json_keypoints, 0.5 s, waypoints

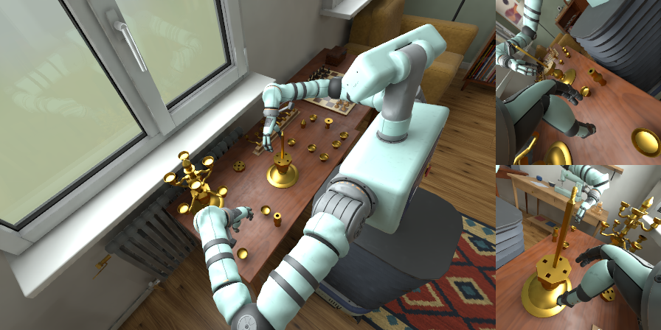R 449 -10 163, -41 0 -91, 0 100 -1, 68, tips 13 -1 105, 20 79 106, 5 80 105. L 342 335 122, -1 0 -100, 1 100 0, 48, tips 12 -9 104, 20 -70 105, 6 -69 105. Base. Camera 37 536 909, 46 -41 -79, -76 -64 -11
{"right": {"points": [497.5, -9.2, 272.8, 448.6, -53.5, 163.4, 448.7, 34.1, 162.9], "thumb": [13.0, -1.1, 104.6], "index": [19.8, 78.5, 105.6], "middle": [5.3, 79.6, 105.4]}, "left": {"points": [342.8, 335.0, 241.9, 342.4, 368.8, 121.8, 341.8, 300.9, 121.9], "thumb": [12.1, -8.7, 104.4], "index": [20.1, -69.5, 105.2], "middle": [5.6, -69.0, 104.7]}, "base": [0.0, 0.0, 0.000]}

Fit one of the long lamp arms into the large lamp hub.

{"right": {"points": [541.3, -185.8, 249.6, 519.1, -210.9, 131.5, 522.9, -159.0, 131.2], "thumb": [12.9, 14.3, 104.6], "index": [19.8, 59.5, 105.7], "middle": [5.3, 60.3, 105.4]}, "left": {"points": [342.7, 334.5, 242.2, 342.3, 368.3, 122.2, 341.7, 300.5, 122.2], "index": [20.2, -69.3, 104.7], "middle": [5.5, -68.9, 104.6]}, "base": [0.1, 0.0, 0.000]}
